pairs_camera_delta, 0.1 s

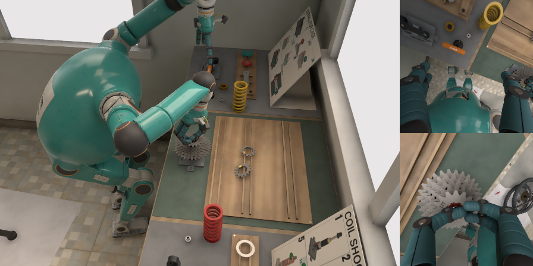R -41 30 1215, -23 79 57, -82 16 -55, 0, tips 0 -8 129, 12 4 129, -12 3 129. L 20 -315 1337, 0 72 70, 22 68 -70, 126, tips 0 75 145, 12 -74 147, -12 -74 147. Base. Camera 958, 0 -72 -70

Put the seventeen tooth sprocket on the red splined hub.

R: position x=-1 y=+2 z=+0 rotation rx=-0.2 ry=-0.2 rz=+0.2 grip=+1 thumb thumb_x=+0 thumb_y=+0 thumb_z=-1 index index_x=+0 index_y=+3 index_z=+2 middle middle_x=+0 middle_y=+3 middle_z=+2 | L: position x=+0 y=+0 z=+0 | base forward=+0 left=+0 turn_left=+0.0
